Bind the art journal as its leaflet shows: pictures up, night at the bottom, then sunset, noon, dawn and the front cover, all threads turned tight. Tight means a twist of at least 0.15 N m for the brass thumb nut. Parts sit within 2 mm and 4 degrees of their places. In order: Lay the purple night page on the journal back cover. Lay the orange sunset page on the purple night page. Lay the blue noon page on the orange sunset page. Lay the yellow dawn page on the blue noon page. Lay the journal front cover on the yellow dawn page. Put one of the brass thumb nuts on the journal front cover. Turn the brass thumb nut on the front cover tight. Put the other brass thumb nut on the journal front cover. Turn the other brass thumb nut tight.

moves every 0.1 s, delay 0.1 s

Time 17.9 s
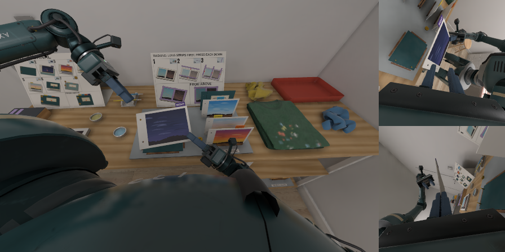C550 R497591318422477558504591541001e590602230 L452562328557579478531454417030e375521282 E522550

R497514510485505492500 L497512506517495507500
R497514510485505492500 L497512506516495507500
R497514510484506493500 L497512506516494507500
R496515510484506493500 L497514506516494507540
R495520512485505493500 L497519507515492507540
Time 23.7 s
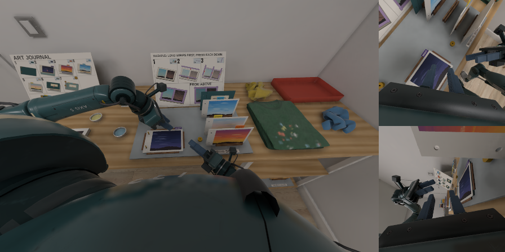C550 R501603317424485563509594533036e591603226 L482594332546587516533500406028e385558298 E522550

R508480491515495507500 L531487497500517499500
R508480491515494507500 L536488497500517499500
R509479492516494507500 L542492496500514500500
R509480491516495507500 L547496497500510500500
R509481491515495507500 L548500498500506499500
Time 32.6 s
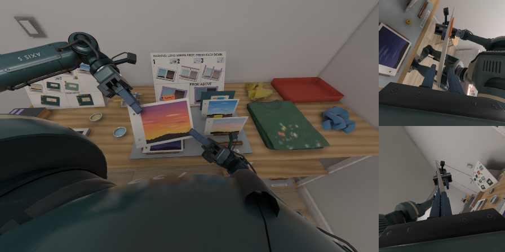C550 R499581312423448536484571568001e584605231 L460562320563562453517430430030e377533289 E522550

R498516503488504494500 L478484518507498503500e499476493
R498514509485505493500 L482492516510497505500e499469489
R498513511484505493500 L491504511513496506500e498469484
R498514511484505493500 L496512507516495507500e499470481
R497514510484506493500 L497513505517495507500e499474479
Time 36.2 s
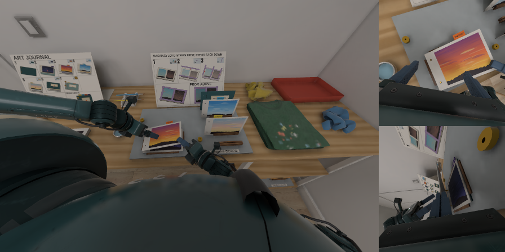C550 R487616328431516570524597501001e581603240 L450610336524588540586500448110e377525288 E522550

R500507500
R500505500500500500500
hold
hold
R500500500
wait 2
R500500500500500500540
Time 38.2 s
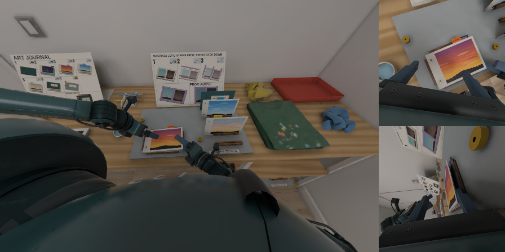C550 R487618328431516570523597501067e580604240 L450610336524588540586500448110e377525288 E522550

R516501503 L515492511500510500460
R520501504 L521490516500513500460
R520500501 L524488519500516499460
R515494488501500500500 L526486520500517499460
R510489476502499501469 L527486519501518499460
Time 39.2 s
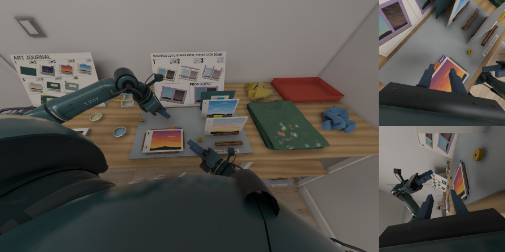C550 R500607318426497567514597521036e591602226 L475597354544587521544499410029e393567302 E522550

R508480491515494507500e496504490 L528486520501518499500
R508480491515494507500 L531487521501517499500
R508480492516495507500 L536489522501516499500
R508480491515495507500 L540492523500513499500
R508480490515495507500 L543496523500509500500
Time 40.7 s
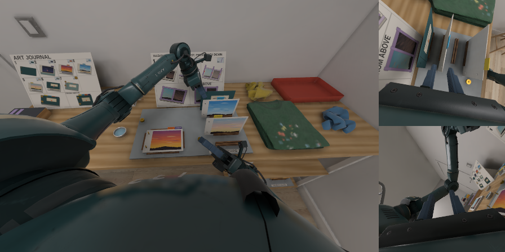C550 R509586308423447534483570570036e588604225 L515590378550587503507500400027e437567326 E522550

L511519499
L514525499
L515526500
L513522501
L510517501
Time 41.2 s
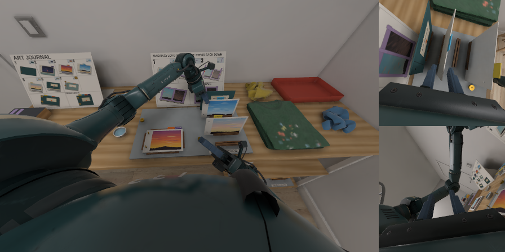C550 R509586308423447534483570570036e588604225 L522603378550587503507500400027e442571325 E522550

L505509500
hold
hold
L499500500500499500472
L500500500e502503498
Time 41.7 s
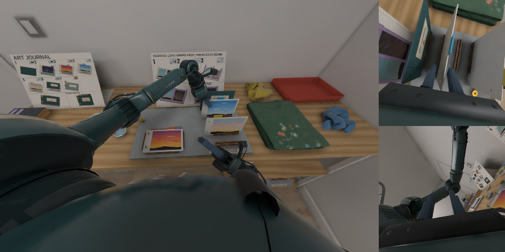C550 R509586308423447534483570570036e588604225 L524605378550587503507500400027e443572325 E522550

hold
L500500500
hold
hold
hold
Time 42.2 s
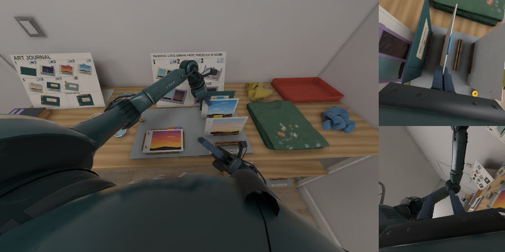C550 R509586308423447534483570570036e588604225 L524605378550587504508500400002e444573324 E522550

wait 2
L500491500
L500481500
L500478500
L500482500
L500490500
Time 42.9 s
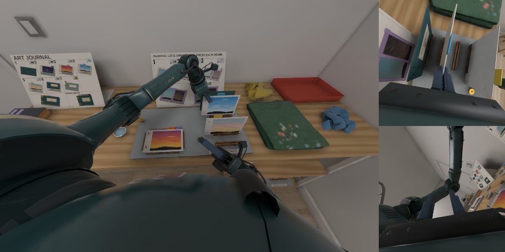C550 R509586308423447534483570570036e588604225 L524598378550587504508500400002e444570326 E522550

hold
hold
L489494500498500500500
L476487500497500500500
L466480500495500499500
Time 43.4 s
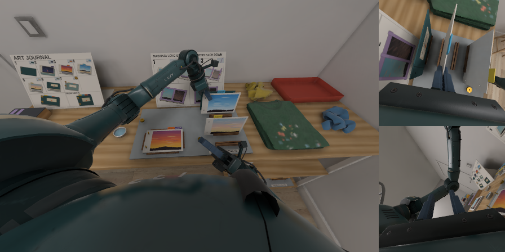C550 R509586308423447534483570570036e588604225 L518594378550587502508498400002e440568326 E522550

L460477498494501499500
L457476498493501500500
L456476499493500500500
L456476499493500499500
L456476499493500499500
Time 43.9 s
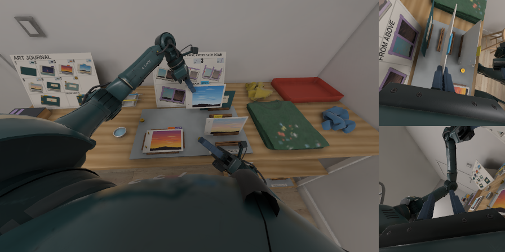C550 R509586308423447534483570570036e588604225 L495581376551585491507485401002e426563326 E522550

L456475498493500500500
L458476494493500500500e473479497
L462479483491499499500e466480492
L466482471489498499500e463485486
L476489460487497499500e463491481
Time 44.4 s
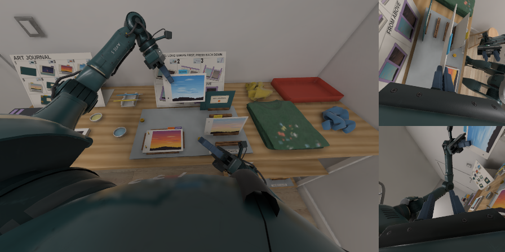C550 R509586308423447534483570570036e588604225 L475569371552583480508472404002e409554322 E522550

L485494453486496498500e465498477
L489497449486496498500
L490497448487496498500
L491497449487496498500
L492497449486496498500
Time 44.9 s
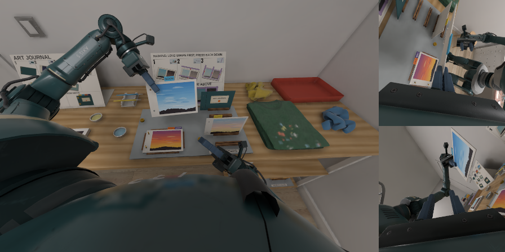C550 R509586308422447534483570570036e588604225 L467566344557574465514450415002e390551307 E522550

L492498450486495497500
L492498453488496498500
L494497462490497498500
L496498473493498499500
L498500486496499499500
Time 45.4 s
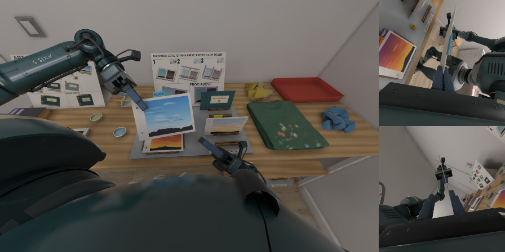C550 R509586309423447534483570570036e588604225 L463565320563563455517432429002e377537290 E522550

hold
L500500500
hold
hold
R494494504
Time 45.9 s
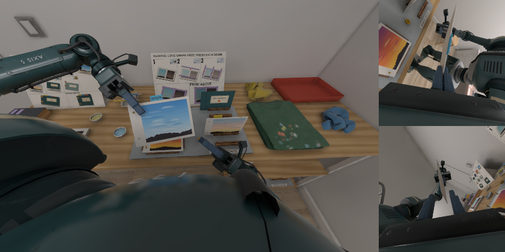C550 R509586308423447534483570570036e588604225 L463565318563562454517430430002e377535289 E522550

R488489509
R483486511
R481486510
R484488507
R488491505
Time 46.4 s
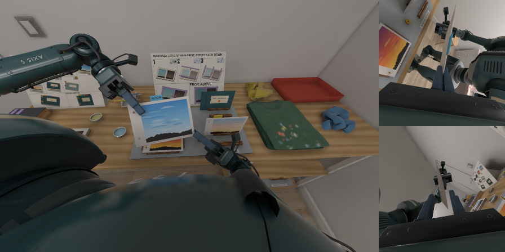C550 R501580313423447534483570570036e584605232 L463565318563562454517431430002e377535289 E522550

hold
R498499501
hold
R500500500500500500464
hold
hold
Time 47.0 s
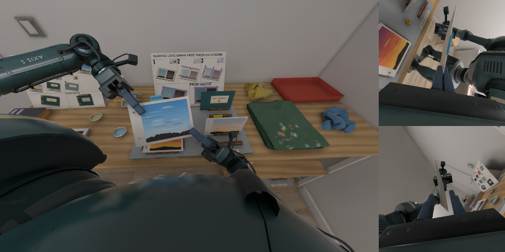C550 R499579314423447534483570570024e583605233 L463565318563562454517430430002e377535289 E522550

hold
hold
hold
hold
hold
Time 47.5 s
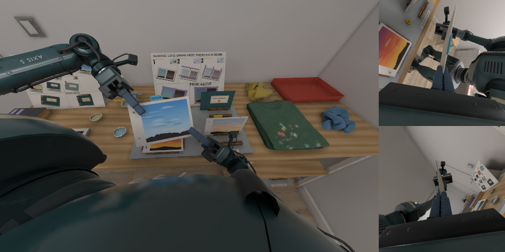C550 R499578314423447534483570570001e583605233 L463565318563563454518431430002e377535289 E522550

hold
hold
L500500500499500500528
hold
hold
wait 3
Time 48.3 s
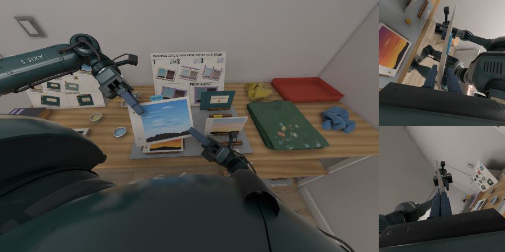C550 R499579314422447534483570570001e583605233 L463565318563562454518430430030e377535289 E522550

R500504497499501500500 L495495503
R501512492497501499500 L487487509
R501517493493502497500 L480483515503500501500
R500517502488504494500 L478485518507498503500
R498515509485505493500 L482493516511497505500
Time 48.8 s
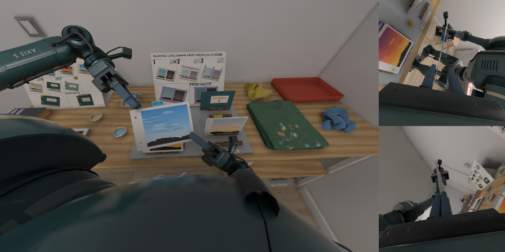C550 R499584312422453540487576564001e585605228 L456560323563564456519433428030e376533288 E522550

R498514511484506493500 L490504511514496506500
R498515511484506493500 L496511507515495507500
R498515511484505493500 L498513505516494507500
R498515510484505493500 L497513506517494507500
R499515510484505492500 L497513506516495507500
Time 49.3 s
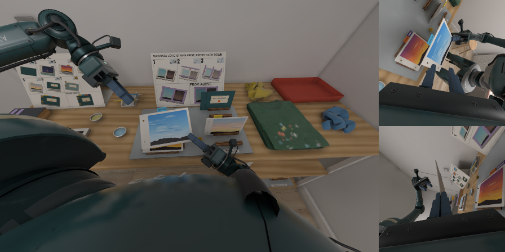C550 R498592318422479559505592539001e590602230 L452563328557580482533458416030e374522279 E522550

R499514510485505492500 L497513506516495507500
R499515510485506493500 L497512507516495507500
R498519511485506493500 L497515507516493507540
R497525514485505494500 L497522506514490507540
R496527515489503495500 L498530506511488505540
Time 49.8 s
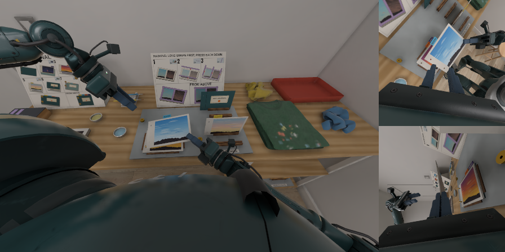C550 R497602324428509569521597509001e593597239 L450571332545588514547490412036e374513271 E522550

R496524514 L499537506507485504540
R497517510 L499542505504483502540
L501545504502482500540
R499501500 L501545503501481500540
L500545503500481501534
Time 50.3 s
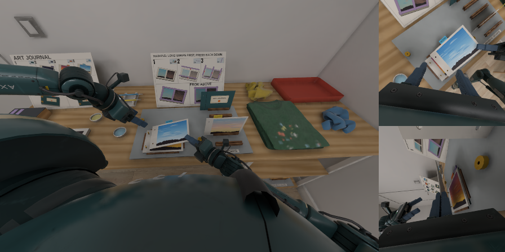C550 R496611329430516570524597502001e590598242 L450593335533588533571500430081e375516279 E522550

R500500500 L500539504500484500500
L500529503501488500500
L500518502501492501500
hold
L499501500500499500500
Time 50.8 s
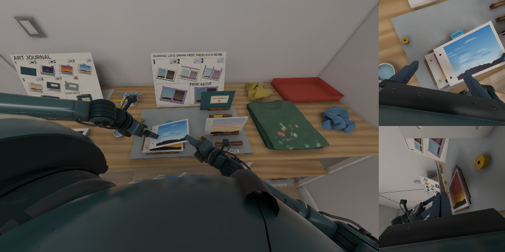C550 R495611329430516570524597502001e590598242 L451610336524588540585500448110e375530286 E522550

hold
L500500500
hold
hold
hold
R492502499500500501500
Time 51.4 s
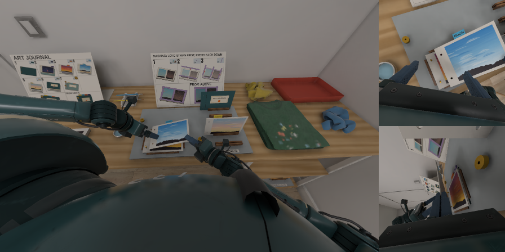C550 R496611329430516570524597502001e590598242 L450610336524588540586500448110e375529286 E522550

R484504498499501501500
R481505498499501501500
R483506498500501502500
R489506498
R495506499
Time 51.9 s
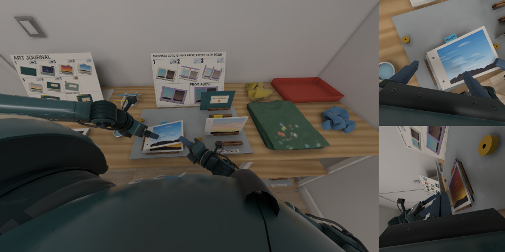C550 R487614328431515571522598501001e581603240 L450610336524588540586500448110e375529286 E522550

R498506500
R500506500
R500507499
R500507499
R500505500
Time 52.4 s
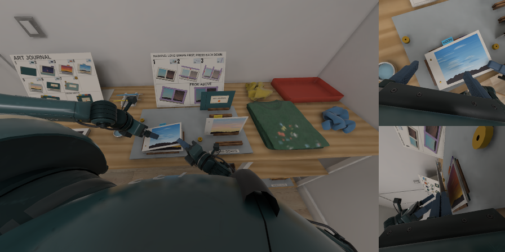C550 R487618328431515571522598501001e580604239 L450610336524588540586500448110e375529286 E522550

hold
hold
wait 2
R500499500500500500540
R500499500500500500540
R500500500500500500540
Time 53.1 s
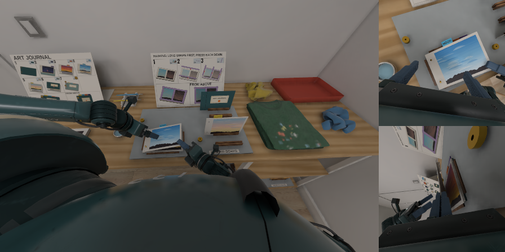C550 R487618328431515570522598501009e580604239 L450610336524588540586500448110e375529286 E522550

R500500500500500500540
R500500500500500500540
R500500500500500500534
hold
hold
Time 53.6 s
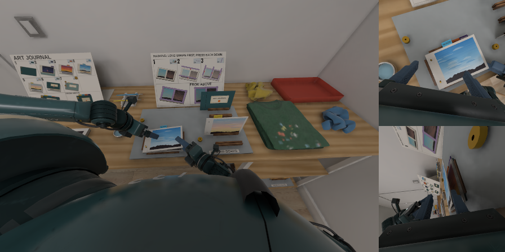C550 R487618328431515570522598501058e580604239 L450610336524588540586500448110e375529286 E522550

hold
hold
hold
hold
R508502502 L507497501500505500460
R516502503 L515493503500509500460
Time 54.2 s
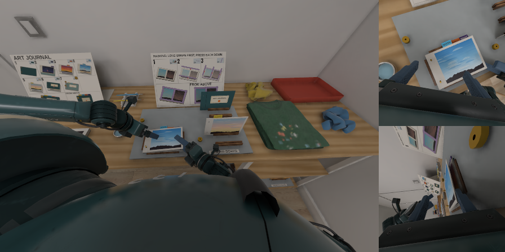C550 R488618328430514570521598501065e581604239 L452609336526588540584500446105e376530286 E522550

R521502504 L521489504500513500460
R520501500 L525487504500516499460
R516496488 L527486504500517499460
R511489477502499501471 L527486504500517499460
R509483477508498503500 L527486504500518499460
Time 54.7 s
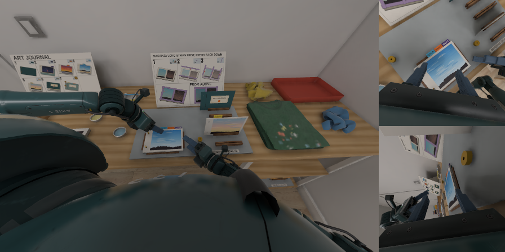C550 R497616324430514570521598502065e589602234 L465602338537588531565499424060e378541291 E522550

R509479484513496505500 L527487504501518499467
R508479489515495507500 L527487504501517499500
R508479491515495507500e497505484 L527487504500517499500
R508480492515495507500 L527486504500517500500
R508480492516494507500 L528486504501517500500
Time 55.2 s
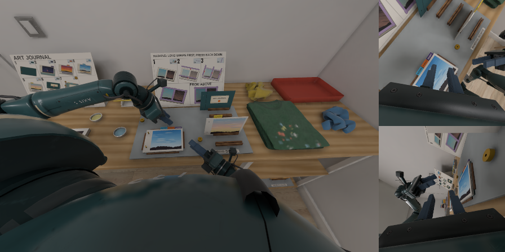C550 R501604317424487564509595529036e590604224 L480594341546587517536499407027e387555301 E522550

R508480492516494507500 L531487504501517499500
R508480491515495506500 L535489505500517499500
R508480491515495506500 L541492506500514499500
R509480491516495507500 L546496507500510500500
R509481491515495507500 L548500507500506500500
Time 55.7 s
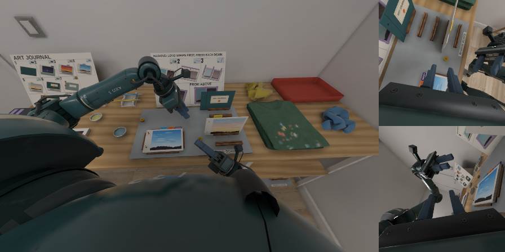C550 R506593312421461548493582556036e588605223 L501589344550587504509500400027e407566316 E522550

R508482491514495506500 L545503506
R506486493512496505500 L536504505
R505490495508497504500 L525503504
R502494497504499502500 L512501502
hold
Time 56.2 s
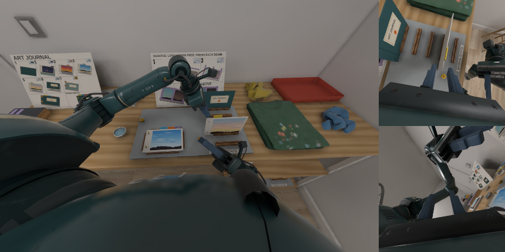C550 R509586309423447534483570570036e587605224 L517591346550587503506500400027e423569322 E522550

L500500500
hold
hold
L506509502
L512517505
L516524504
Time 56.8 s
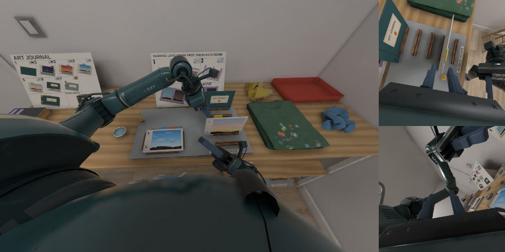C550 R509586309423447534483570570036e587605224 L520593347550587503507500400027e426571322 E522550

L516526502
L514523501
L510517501
L505509500
hold
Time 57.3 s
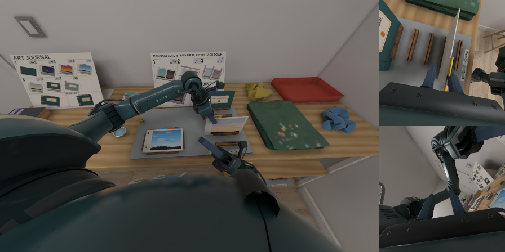C550 R509586309423447534483570570036e587605224 L527605348550587503507500400027e431575321 E522550

hold
L500500500500500500472
hold
hold
hold
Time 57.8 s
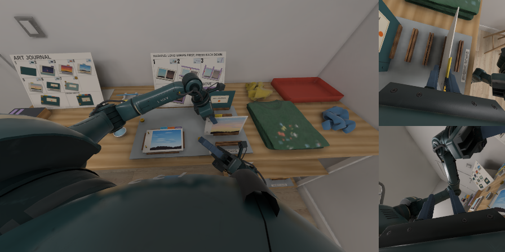C550 R509586309423447534483570570036e587605224 L527605348550587503507500400004e431575321 E522550

hold
hold
hold
hold
L500490503
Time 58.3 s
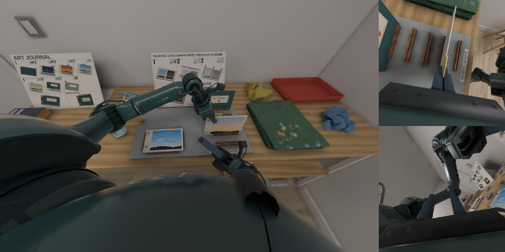C550 R509586309423447534483570570036e587605224 L527605348550587502506498400002e431575321 E522550

L500481503
L500478503
L500481502
L500489500
hold
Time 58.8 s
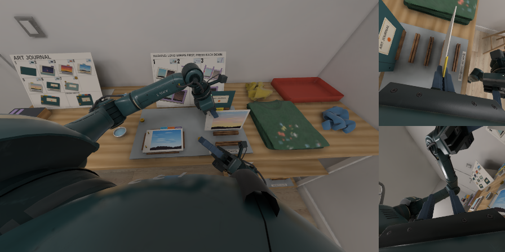C550 R509586309423447534483570570036e587605224 L527596348550587503507500400002e432572323 E522550

hold
L488493500499500500500
L476487499497500499500
L466481499495500499500
L460479499494500500500
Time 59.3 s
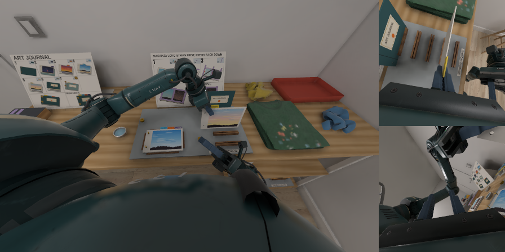C550 R509586309423447534483570570036e587605224 L517591348550586500507496400002e424569322 E522550

L457477499493500500500
L456477498493500500500
L456476498493500500500
L457476498493501500500
L457477499493501500500
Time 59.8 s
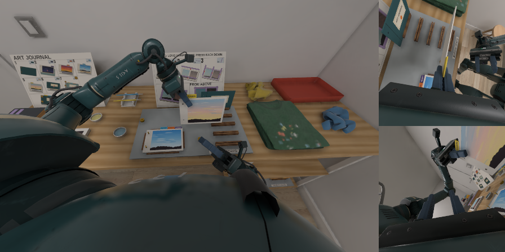C550 R509586309423447534483570570036e587605224 L491577347551585488507482402002e407561317 E522550

L456477497493500499500
L458478490490498499500
R500500500 L462481483487497499500
L470487476485496498500
L479493471483495498500
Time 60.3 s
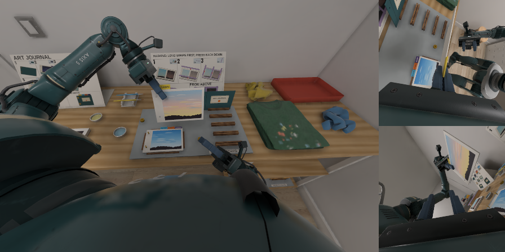C550 R509586309423447534483570570036e587605224 L471567338555579473511461409002e391553307 E522550

L484496469483495498500
L486497469483495497500
L487496469484495497500
L487496471485495498500
L490497477488496498500
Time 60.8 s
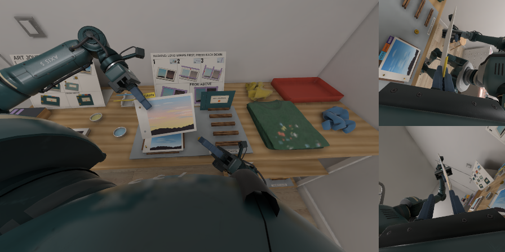C550 R509586309423447534483570570036e587605224 L465565322561567457516437424002e379541293 E522550

L493498484491497499500
L496499492
L499500498498500500500
hold
hold
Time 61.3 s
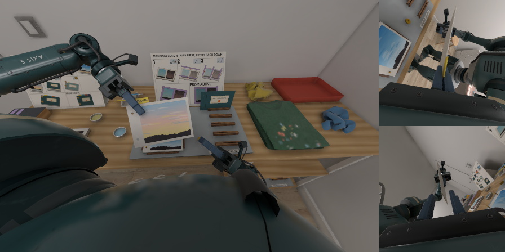C550 R509586309423447534483570570036e587605224 L463565318563562453517430430002e377536290 E522550

hold
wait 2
R493495503
R485491506
R481488508
R480486509
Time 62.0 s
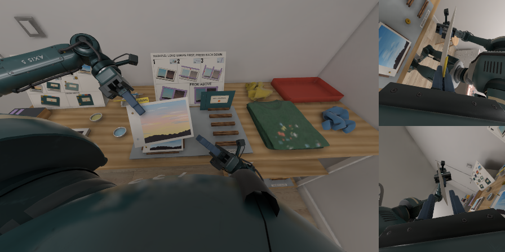C550 R504583311423447534483570570036e584606228 L463565318563562453517430430002e377536290 E522550

R483487508
R488491506
R494496503
hold
hold
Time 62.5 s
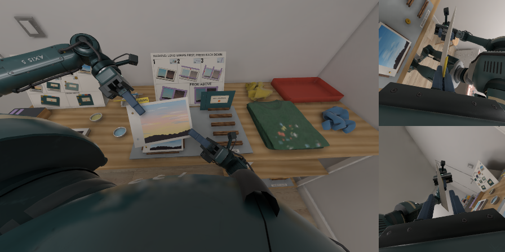C550 R498579313423447534483570570036e581606232 L463565318563562453517430430002e377536290 E522550

R500500500500500500464
hold
hold
hold
hold
hold
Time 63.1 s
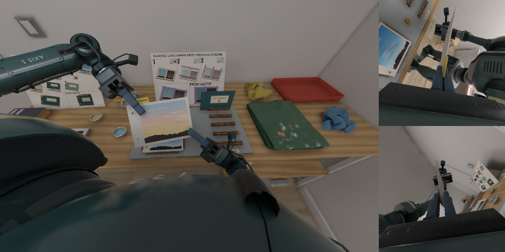C550 R498579313423447534483570570003e581606232 L463565318563562453518430430002e377536290 E522550

L500499500500500499500
hold
hold
L500500500500500500528
hold
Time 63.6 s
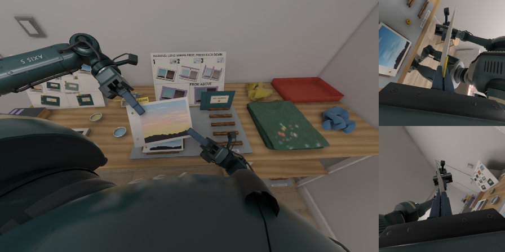C550 R498579313423447534483570570001e581606232 L463565318563563454518431430010e377535289 E522550

hold
hold
hold
hold
R500501499 L499498501
R503508496498500499500 L491491506
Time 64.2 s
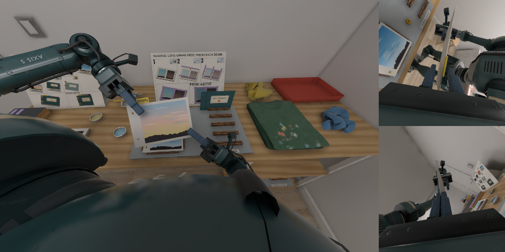C550 R498579313423447534483570570001e581606232 L463565318563563454518431430030e377535289 E522550

R505515494495501498500 L483484512
R502517499490504496500 L479483517504499501500
R499516507486505494500 L479488518509497503500
R498514510484505493500 L485499514512496506500
R498514510484505493500 L494509509515495507500
